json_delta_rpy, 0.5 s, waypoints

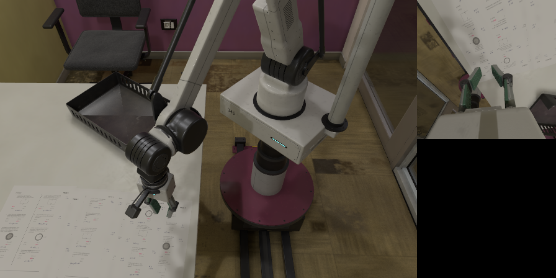R 622 49 840, 0 0 -100, 47 -88 0, 26. Base. Camera 826 453 1623, -45 -48 -75, -71 70 -2

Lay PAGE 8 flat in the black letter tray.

{"arm": {"position": {"x": 35.7, "y": 50.9, "z": -59.2}, "rotation": {"roll": 0.1, "pitch": -0.2, "yaw": 12.4}, "grip": 0.06}, "base": {"forward": 0.1, "left": 0.2, "turn_left": 0.0}}
